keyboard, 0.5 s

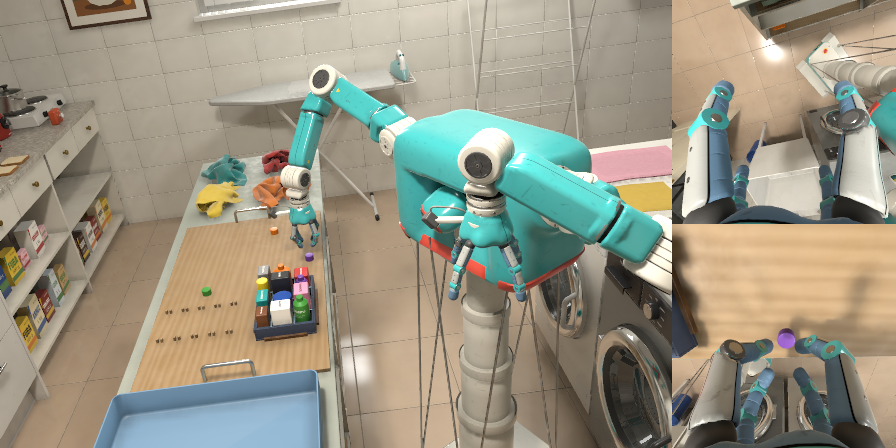R -202 915 1605, 1 100 -1, 69 0 72, 36, tips 0 -25 123, 25 0 123, 0 24 123, -25 0 123. L 181 574 829, 0 100 0, -55 0 83, 126, tips 0 73 123, 73 0 123, 0 -73 123, -73 0 123. Base. Camera 996, -6 47 88, 99 12 0

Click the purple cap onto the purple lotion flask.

R> d1 f19 w1
